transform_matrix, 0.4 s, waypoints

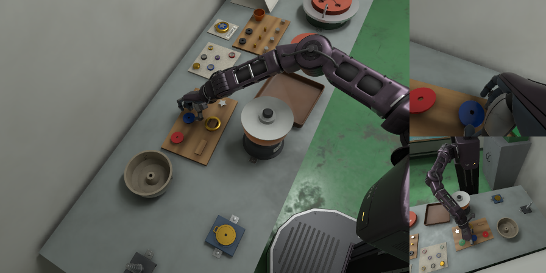R 684 -120 35, 7 37 -93, 98 -18 0, 33, tips 13 8 92, 13 70 92, 5 37 62, -8 34 56, -18 33 50. Base. Camera 297 310 901, 30 -38 -87, -87 -48 -9
matrix: 0.171 0.983 0.070 0.684 0.910 -0.185 0.370 -0.120 0.376 0.000 -0.926 0.035; gripper: 0.033; thumb: 0.013 0.008 0.092; index: 0.013 0.070 0.092; middle: 0.005 0.037 0.062; ring: -0.008 0.034 0.056; little: -0.018 0.033 0.050
base: 0.000 0.000 0.000

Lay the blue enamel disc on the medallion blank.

matrix: 0.179 0.981 0.072 0.686 0.909 -0.193 0.370 -0.115 0.377 -0.001 -0.926 0.020; middle: 0.005 0.037 0.063
